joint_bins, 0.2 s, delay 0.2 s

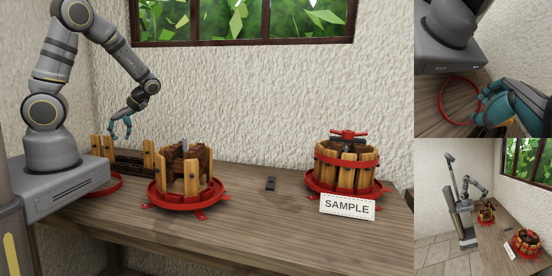R joints 47 13 25 123 22 75 -146, 311 -34 192, 0 3 -100, -39 92 2, 27, tips 12 20 105, 20 59 106, 6 59 106. Torso joints 582. Base. Camera -474 -676 444, 90 35 -26, 37 -93 0

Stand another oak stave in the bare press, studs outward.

99 153 140 97 103 141 132 86 128 128 128 128 128 128 128 128 128 128 128 128 128
